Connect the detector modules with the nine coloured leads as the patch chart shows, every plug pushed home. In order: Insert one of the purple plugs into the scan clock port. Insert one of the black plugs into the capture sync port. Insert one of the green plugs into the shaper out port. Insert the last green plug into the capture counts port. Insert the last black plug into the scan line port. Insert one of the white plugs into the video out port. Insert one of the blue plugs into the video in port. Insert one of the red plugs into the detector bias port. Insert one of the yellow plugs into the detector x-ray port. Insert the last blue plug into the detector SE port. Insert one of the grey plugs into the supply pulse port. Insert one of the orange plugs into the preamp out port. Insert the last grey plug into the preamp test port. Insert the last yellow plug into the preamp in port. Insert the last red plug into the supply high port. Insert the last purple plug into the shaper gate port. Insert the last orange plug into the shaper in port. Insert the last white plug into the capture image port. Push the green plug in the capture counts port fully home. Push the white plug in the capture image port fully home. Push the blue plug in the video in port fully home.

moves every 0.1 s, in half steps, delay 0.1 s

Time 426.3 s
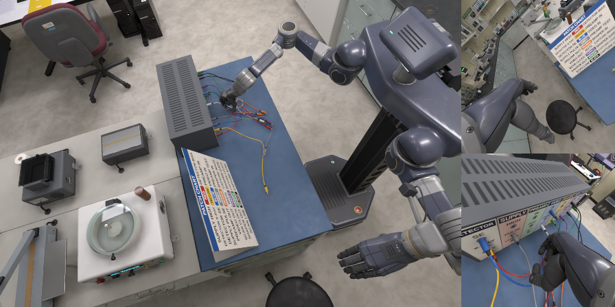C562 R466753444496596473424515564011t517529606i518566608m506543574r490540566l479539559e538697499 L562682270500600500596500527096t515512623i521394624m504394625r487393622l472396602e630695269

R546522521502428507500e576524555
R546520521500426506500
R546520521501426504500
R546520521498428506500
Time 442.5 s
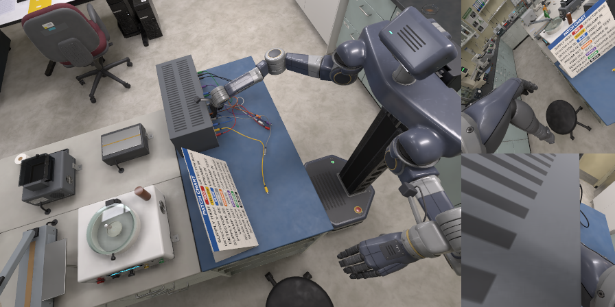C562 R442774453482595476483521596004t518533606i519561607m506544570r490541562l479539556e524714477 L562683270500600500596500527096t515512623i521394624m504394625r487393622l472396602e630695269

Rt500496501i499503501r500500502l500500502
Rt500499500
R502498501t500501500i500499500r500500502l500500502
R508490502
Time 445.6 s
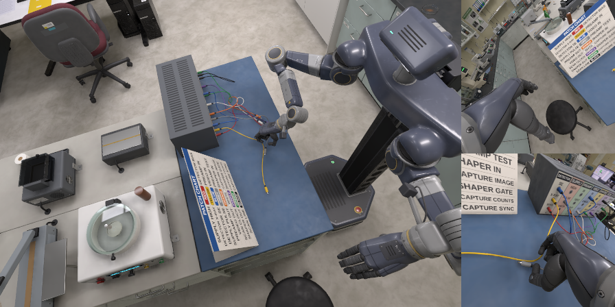C562 R508770402491597476407500537011t518528607i518566608m506544574r490540566l479539560e525714480 L562683270500600500596500527096t515512623i521394624m504394625r487393622l472396602e630695269

hold
hold
R505498497498498499500t499491500i499508500
R507500491497496497500t497486504i497516506
R510500486497494495500t497483512i497522517
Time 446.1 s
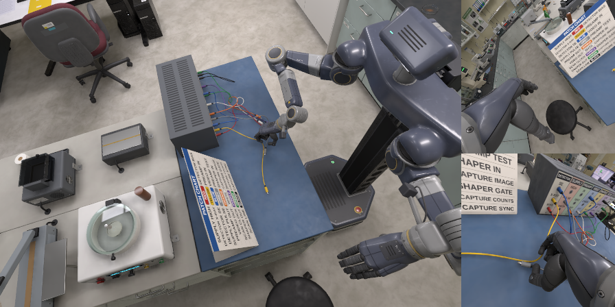C562 R507770401491597476407500536014t518527607i517567608m506544574r490540566l479539560e526714481 L562683270500600500596500527096t515512623i521394624m504394625r487393622l472396602e630695269

R511500482498494493500t498483517i498517516
R511498482498494493500t500488513i500508509
R511498482498494493500
R513500483496492493500
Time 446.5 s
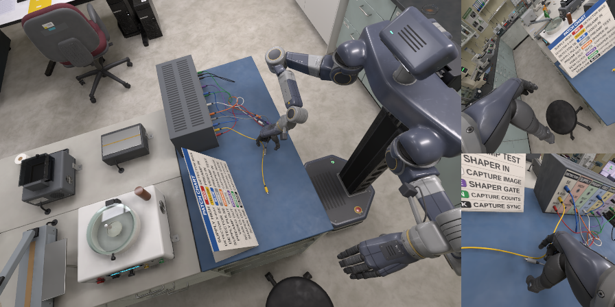C562 R510770398497597474405505532047t515505623i514591625m506544574r490540566l479539560e525715479 L562683270500600500596500527096t515512623i521394624m504394625r487393622l472396602e630695269

R513500483496492493500e497498495
R511500484498494493500
R511500484498494493500
R511500482498494493500
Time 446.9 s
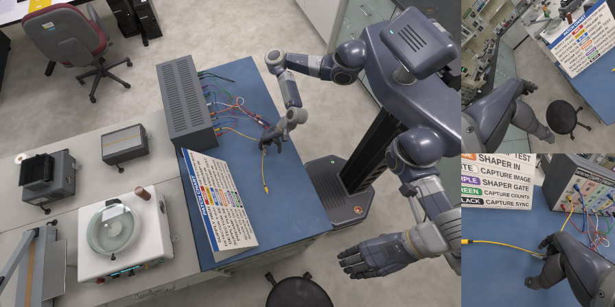C562 R512770393503596472404511527048t515504625i515590626m506544574r490540566l479539560e524715477 L562683270500600500596500527096t515512623i521394624m504394625r487393622l472396602e630695269

R511498482498492493500
R511500484498492493500
R510504486498494493500
R507510491
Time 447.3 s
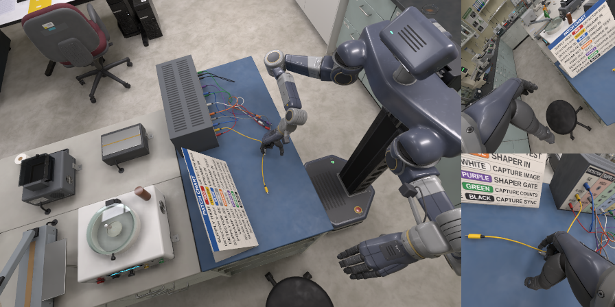C562 R515771389510595471404517521048t515504625i515590626m506544574r490540566l479539560e523716476 L562683270500600500596500527096t515512623i521394624m504394625r487393622l472396602e630695269

R505516497
R504520501e500504500
R501520502
R493516504
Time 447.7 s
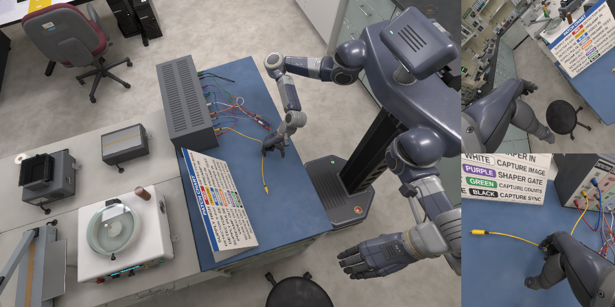C562 R516774388512595471404519520048t515504625i515590626m506544574r490540566l479539560e523717475 L562683270500600500596500527096t515512623i521394624m504394625r487393622l472396602e630695269

R488514507
R484508512
R484502520
R489502530i500503499
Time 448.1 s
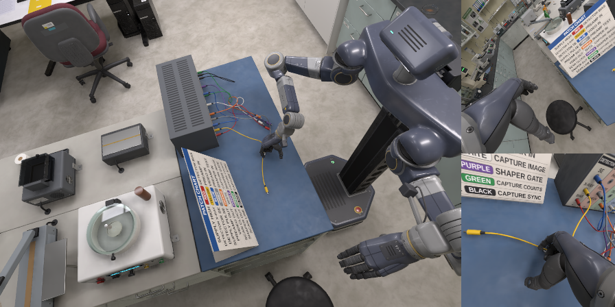C562 R513777389512595471404518520047t515504625i515587626m506544574r490540566l479539560e524718476 L562683270500600500596500527096t515512623i521394624m504394625r487393622l472396602e630695269

R497502539i500504499
R495502540e519490536
R488500536i499504500e516486532
R480496528501500498500
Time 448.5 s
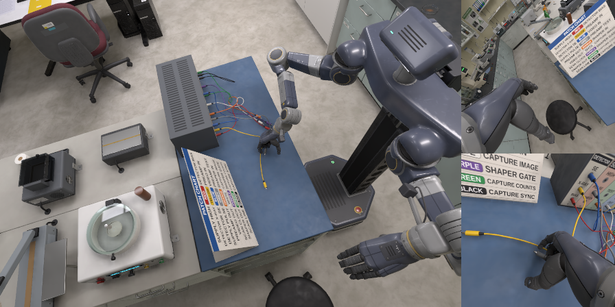C562 R511777395512595470404518520048t515504625i516589625m506544574r490540566l479539560e528717483 L562683270500600500596500527096t515512623i521394624m504394625r487393622l472396602e630695269

R474492520t500501499i499499496
R480484511500500500500t500506493i500488484
R496478505501500502500t501511484i501487483
R503482505500500506500t500510483i501490487
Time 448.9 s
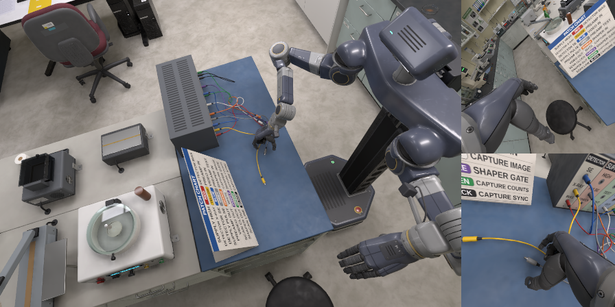C562 R507775399513595471404519520043t516506623i515585620m506544574r490540566l479539560e530715487 L562683270500600500596500527096t515512623i521394624m504394625r487393622l472396602e630695269

R503490505500500506500t501509488i502490496
R505494505502500507500t501510495i502490499
R505496505502500507500i501495500
R503496505500500506500t500509500i500495500
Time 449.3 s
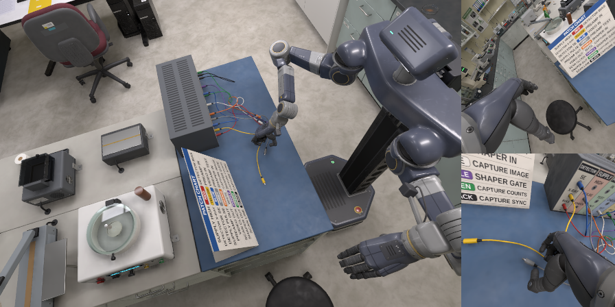C562 R507773400508596472403514520022t517520607i517571608m506544574r490540566l479539560e530713488 L562683270500600500596500527096t515512623i521394624m504394625r487393622l472396602e630695269

R502494507500500508500t499500500i500496499m500500499l500500499
R504494507502500509500t499497500i500497500m500499500l500499500
R505494505502500507500t501500500l500499500
R503494505500500506500t501503500m500500501
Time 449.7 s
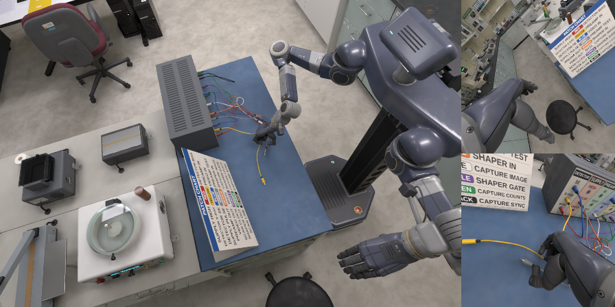C562 R507772401503596473402508520015t516524606i517566607m506544574r490540566l479539559e530713488 L562683270500600500596500527096t515512623i521394624m504394625r487393622l472396602e630695269

R503494505500500506500t501504500e499492498
R505496505502500507500t500504498i501495498m500500499r500500499l500501499
R503496505502500507500t501509496i502490495m500500497r500500497l501501498
R503496505500500506500t500501500i500501500m499500500r500500501l500501500
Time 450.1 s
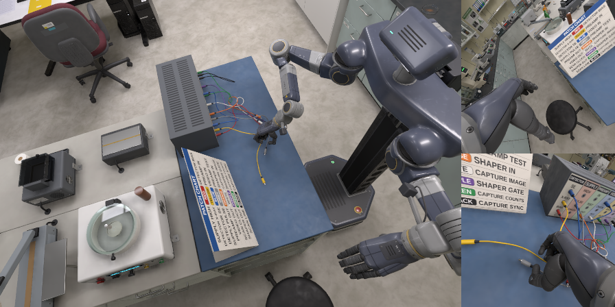C562 R507770402498596474402503520011t517528606i518565607m507543574r490540566l479539559e530712488 L562683270500600500596500527096t515512623i521394624m504394625r487393622l472396602e630695269

R503496505501500504500m500500501r500500501l500500501
Rr500500502
Rt500498501
hold
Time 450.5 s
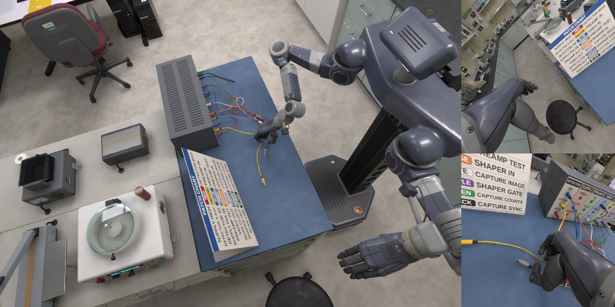C562 R507770403495597475402500520010t517529606i518565607m507543574r490540566l479539559e530712488 L562683270500600500596500527096t515512623i521394624m504394625r487393622l472396602e630695269

hold
R501514496499502502500
R501530490499504502500
R501544488500506500500e489526474
R499548487500506500500
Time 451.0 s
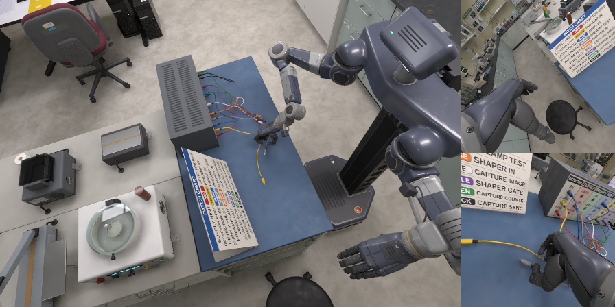C562 R507773401494596474402500522011t517529606i518566607m507543574r490540566l479539559e529715486 L562683270500600500596500527096t515512623i521394624m504394625r487393622l472396602e630695269

R499542489
R500532494
R501520496
R502512499
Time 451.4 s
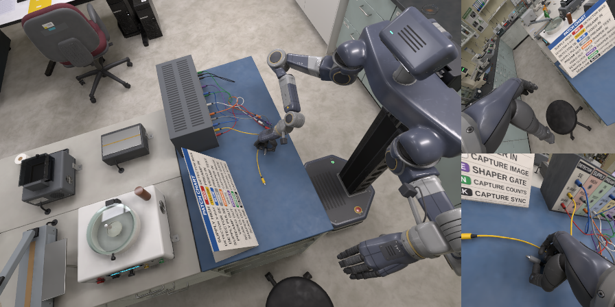C562 R507783399493597475403500524011t517529606i518566607m507543574r490540566l479539559e528720482 L562683270500600500596500527096t515512623i521394624m504394625r487393622l472396602e630695269

R501506502
hold
hold
Rt500504501i500496501
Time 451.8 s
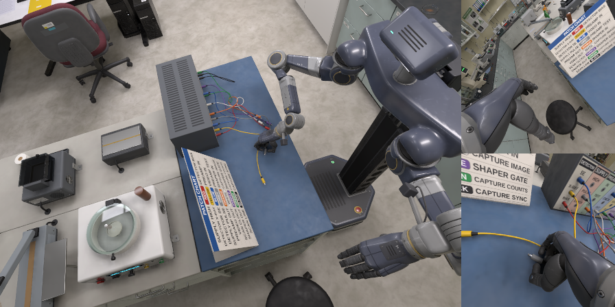C562 R507784398493596474403499524011t518529606i518566607m507543574r490540566l479539559e528721482 L562683270500600500596500527096t515512623i521394624m504394625r487393622l472396602e630695269

hold
Ri501495500
Rt500502500i501495500
Rt499502500i500495500
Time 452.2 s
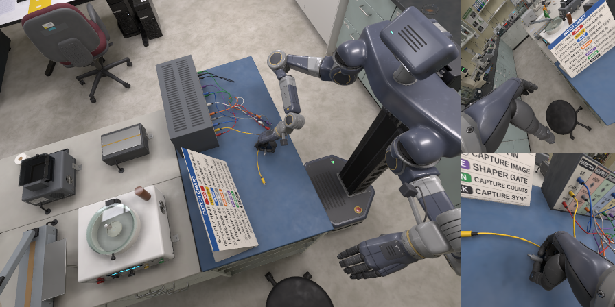C562 R507784398493596474403499524006t518532606i518563608m507543574r490540566l479539559e528721482 L562683270500600500596500527096t515512623i521394624m504394625r487393622l472396602e630695269

Ri500495500
Rt499502500i500495500
Rt500498500i500499499
Rt501506497i502493496m500500499r500500499l500500499
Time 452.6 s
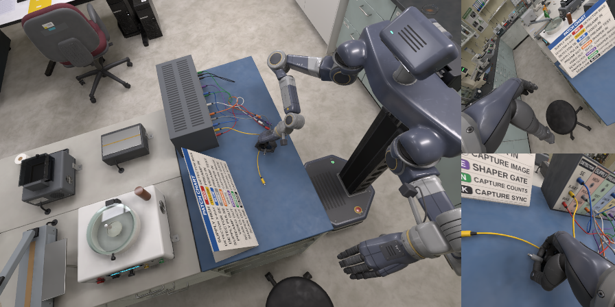C562 R506784399493596475403499524002t518534606i518558608m507543574r490540566l479539559e528721482 L562683270500600500596500527096t515512623i521394624m504394625r487393622l472396602e630695269

Rt502513493i503487492m500500497r500500497l501500497
Rt502518490i504483489
Ri503484490m500500497r500500497
Rm500500497r500500497l501500498
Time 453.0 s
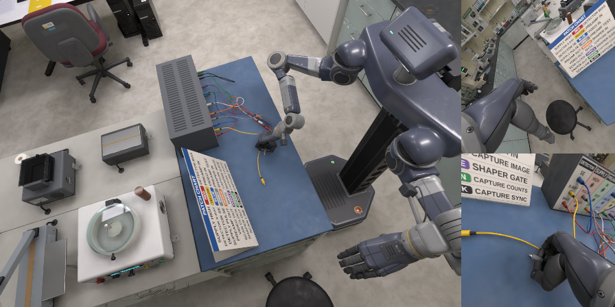C562 R506784399493596475403499524000t518535605i519556607m507543572r490540564l479539557e528721482 L562683270500600500596500527096t515512623i521394624m504394625r487393622l472396602e630695269

Rm500500497l500500498
Rt502516491i503483490m500500497r500500497l500500498
R502502501m500500497r500500497l500500498
R502498501
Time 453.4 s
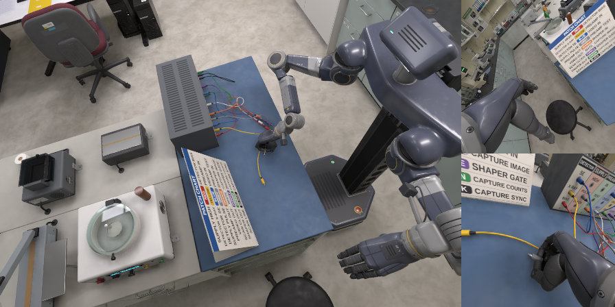C562 R507784399493596475403499524000t518536605i519557607m507543568r490540561l479539555e528721482 L562683270500600500596500527096t515512623i521394624m504394625r487393622l472396602e630695269

R502488501t502517490m500500497r500501497l500501498e496488501
R503470503e494478498
R501446511500504500500t501515492i502485491m500501498l500501498
R499430525499508498500t501510495i502489494m500501498r499501499
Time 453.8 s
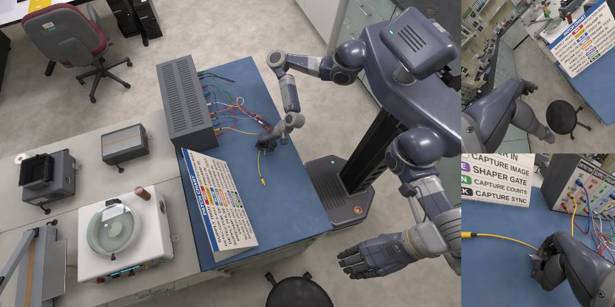C562 R507781399493597475403499524000t518536606i519556608m507543565r490540557l479540552e527719482 L562683270500600500596500527096t515512623i521394624m504394625r487393622l472396602e630695269

R500428552499518496500t500508496i501491495l500501499e517466536
R500440579498530493500m500501499r499501499e531466552
R494462602496544493500t502510494i498490494r500502499e548484566
R485480618494554490500t502513493i501487492l500501500e562498567
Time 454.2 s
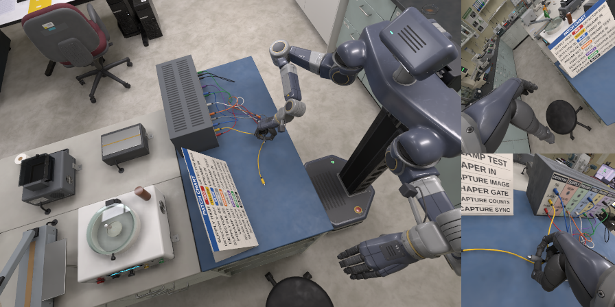C562 R506766409492596475407503538000t517535606i520556608m507545563r490541556l478541551e531712490 L562683270500600500596500527096t515512623i521394624m504394625r487393622l472396602e630695269

R477492625493560490500t502514492i502486491e567504563
R469494624493560490500t502512494i500488493e567502556
R464494621492560492500t501508496i500492495e560504544
R454494610491558493500e544502529
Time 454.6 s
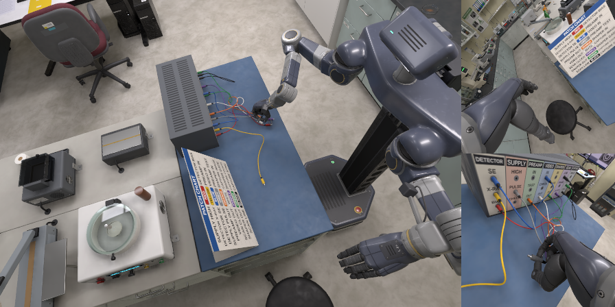C562 R501763435489596474432512573000t517535606i519556608m507545563r490543556l478542551e546712504 L562683270500600500596500527096t515512623i521394624m504394625r487393622l472396602e630695269

R434496585493548496500i502491495e512502508
R414496561495538496500e480498488
R398496536496526499500e456496471
R395496518498516499500t501511495i502489494e446494462
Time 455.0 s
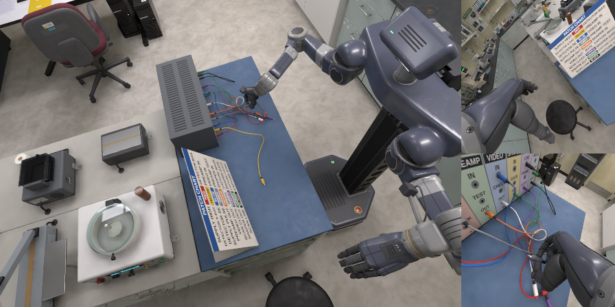C562 R487763455483595473464519591001t517535606i519556608m507545563r490543556l478542551e550713507 L562683270500600500596500527096t515512623i521394624m504394625r487393622l472396602e630695269

R404496510500510500500t502513493i501487492e447490460
R419496506499504502500t503515492i500486491
R443496503t504517490
R466496501501500502500t504518489i500484489
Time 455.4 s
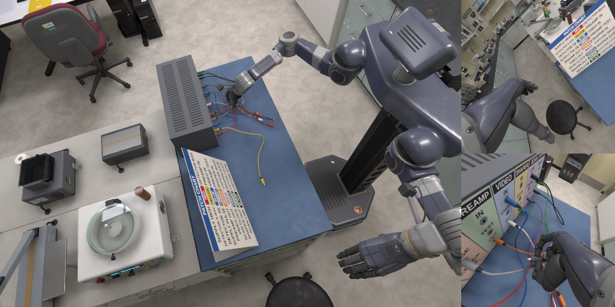C562 R465762458481594473473521594000t515535606i522555608m507545563r490543556l478542551e540711499 L562683270500600500596500527096t515512623i521394624m504394625r487393622l472396602e630695269

R487498501i503483488
Rt502514493i503487491
R502500501t502509496i502491495m500500499r500501499l500500499
Rt501508496
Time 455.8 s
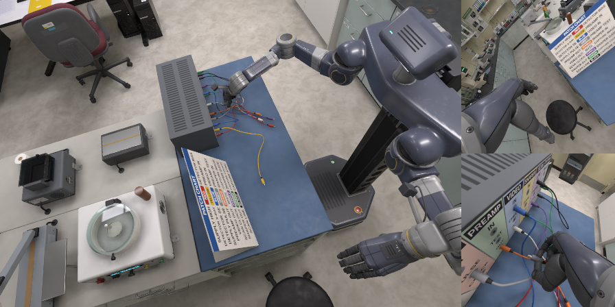C562 R460762458481594474473521594000t516535606i519555608m507545563r490543556l478542551e537711497 L562683270500600500596500527096t515512623i521394624m504394625r487393622l472396602e630695269

hold
Rm500500501l501500500
hold
R492500500501504498500
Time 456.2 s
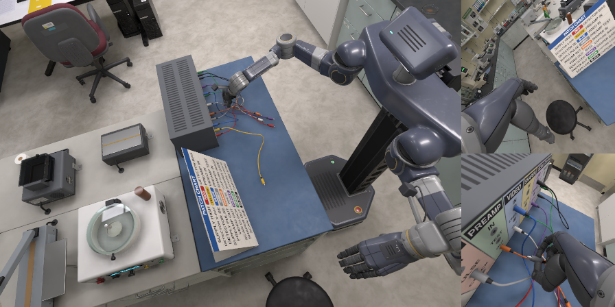C562 R460762458480594474473520594001t516535607i520555608m507545562r490544555l478542550e537711497 L562683270500600500596500527096t515512623i521394624m504394625r487393622l472396602e630695269

R480500496502506492500
R469498491503510488500
R462500489504512485500
R463500490504510487500
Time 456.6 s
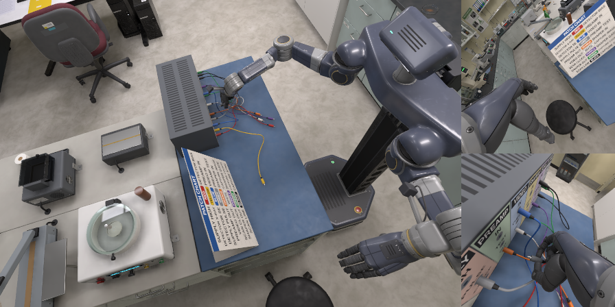C562 R456762457484596476478521595001t516535606i520555608m507545563r490544555l478542550e532710492 L562683270500600500596500527096t515512623i521394624m504394625r487393622l472396602e630695269

R475498493503508490500
R488498497502506494500e483490472
Re491490487
R501498502
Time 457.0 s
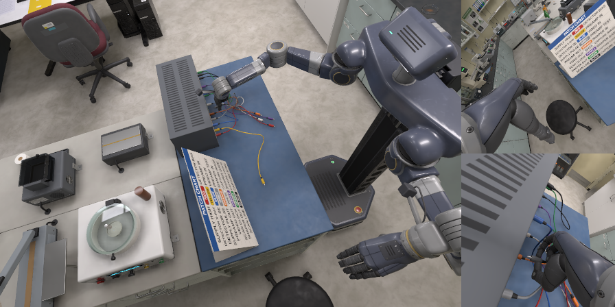C562 R450762455491597479486520597001t516535607i520555608m507545563r490544555l478542550e525708482 L562683270500600500596500527096t515512623i521394624m504394625r487393622l472396602e630695269

hold
hold
R494498498
R485498496499502502500
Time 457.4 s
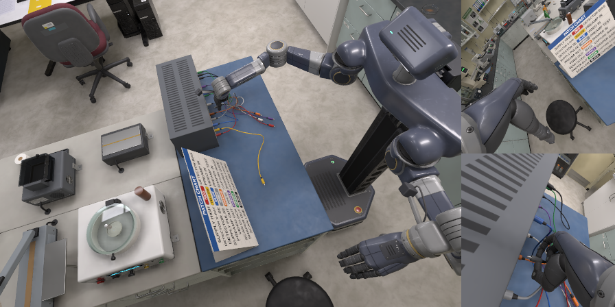C562 R450762455491597479486520597001t516535607i520555608m507545563r490544555l478542550e525707482 L562683270500600500596500527096t515512623i521394624m504394625r487393622l472396602e630695269

R479498494t500509496i500491494r500500501l500500501
R480498496
R483498495
R487498496
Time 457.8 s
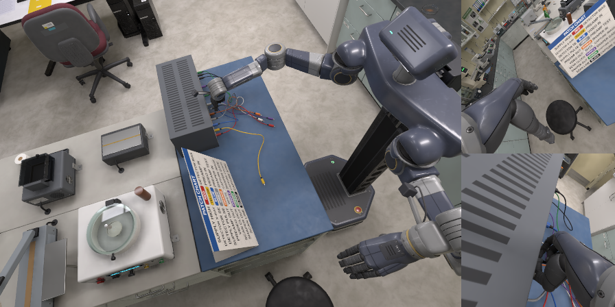C562 R445762454490597479487520597001t515535607i518556608m507545563r490544556l478542551e523707478 L562683270500600500596500527096t515512623i521394624m504394625r487393622l472396602e630695269

R490500497
R492500500
R493498496
R493498494
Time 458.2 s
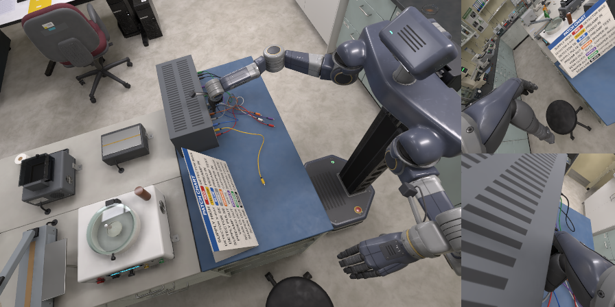C562 R443762453490597479487520597001t515535607i518556608m507545563r490544556l478542551e522707475 L562683270500600500596500527096t515512623i521394624m504394625r487393622l472396602e630695269

R491498493i502490493
R490498491t502510495i503488492
R491498489t502512494i503486490
R490500491t503514493i504484489
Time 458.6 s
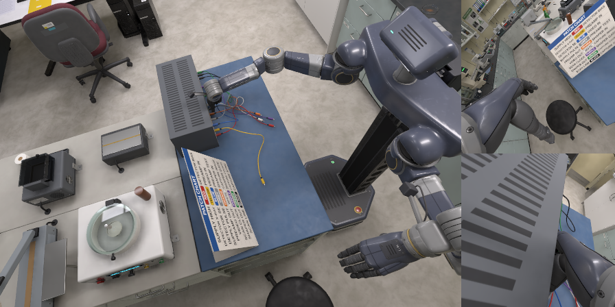C562 R442762453490597479488520597000t513535606i518556608m507545563r490544556l478542551e521707472 L563682270500600500596500527096t515512623i521394624m504394625r487393622l472396602e630695269

R488500490499500502500t503515492i504483487
R486500490t504517491i504481486
hold
hold
